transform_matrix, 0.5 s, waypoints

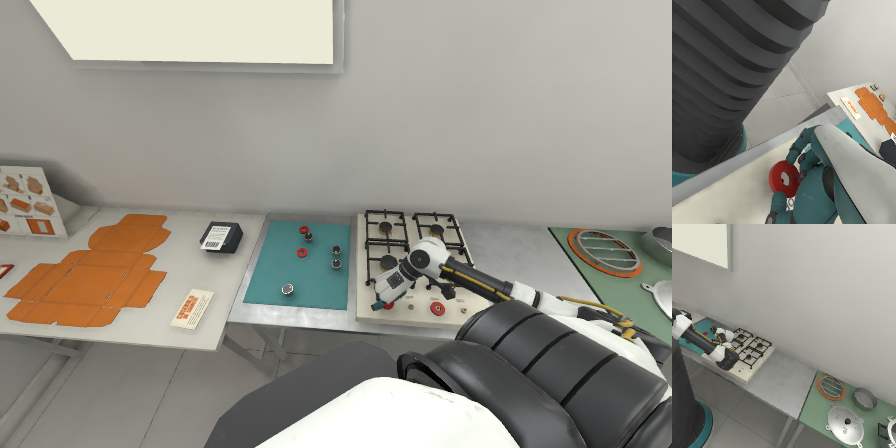R 235 -294 81, 0 0 -100, 0 100 0, 22, tips 16 22 107, 17 71 108, 6 45 63, -10 43 56, -22 42 51. Base. Head -26 49. Camera 59 -40 760, 59 -28 -75, -44 -90 0
matrix: -1.000 -0.002 0.003 0.235 -0.002 1.000 -0.004 -0.294 -0.003 -0.004 -1.000 0.081; gripper: 0.022; thumb: 0.016 0.022 0.107; index: 0.017 0.071 0.108; middle: 0.006 0.045 0.063; ring: -0.010 0.043 0.056; little: -0.022 0.042 0.051
base: 0.000 0.000 0.000
head: -0.451 0.851

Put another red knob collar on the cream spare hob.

matrix: -1.000 -0.002 -0.023 0.237 -0.002 1.000 0.000 -0.294 0.023 0.000 -1.000 0.066; gripper: 0.006; thumb: 0.016 0.029 0.105; index: 0.019 0.063 0.105; little: -0.022 0.042 0.050
